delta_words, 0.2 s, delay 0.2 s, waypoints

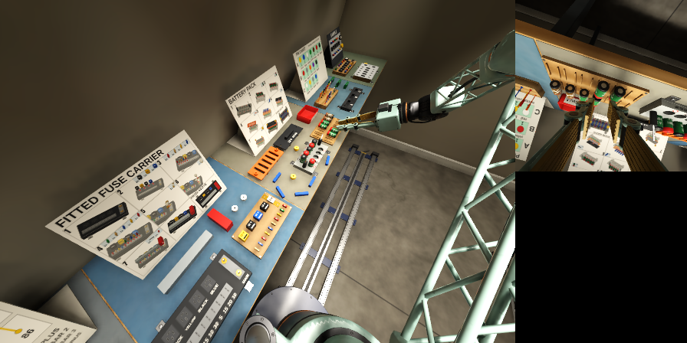R 457 586 753, -69 59 43, -45 13 -89, 30. Base. Camera 1513, 0 80 60, 100 0 0

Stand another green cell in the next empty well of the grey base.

R right 4 down 13 away 6 tipnear 6 cw 8 tipleft 5 B499500500
